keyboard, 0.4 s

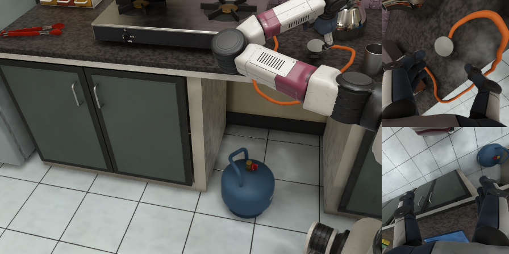R 634 595 789, 0 100 0, -81 0 58, 126, tips 0 -75 145, 23 74 147, 0 74 147, -23 74 147. L 398 605 1120, 12 82 56, 33 49 -80, 79, tips 0 49 145, 23 -47 146, 0 -47 147, -23 -48 146. Camera 1527, -4 66 75, 100 6 0

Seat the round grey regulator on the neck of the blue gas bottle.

L> d11 f23 w30 k11 q9 l2 x1
